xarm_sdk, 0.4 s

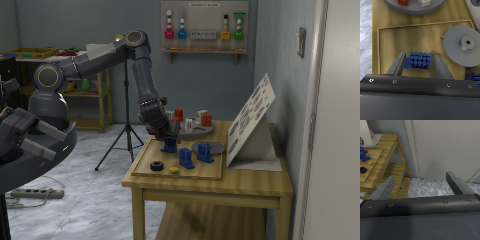R 374 -306 248, 82 27 -50, 31 -95 0, 110. L 488 291 59, 8 72 -69, 99 -10 1, 59. Base. Camera 879 -1098 591, -24 92 -30, 97 25 0
right.set_servo_cartesian([374.4, -306.1, 247.5, -179.5, -59.8, 17.7])
right.set_gripper_position(850)
left.set_servo_cartesian([487.9, 290.9, 59.1, 179.5, -46.0, 84.3])
left.set_gripper_position(457)
base.move(0.0, 0.0, 0.0)

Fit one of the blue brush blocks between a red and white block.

left.set_servo_cartesian([487.5, 290.6, 59.6, 179.6, -46.0, 84.3])
left.set_gripper_position(148)
base.move(-0.1, 0.1, 0.0)
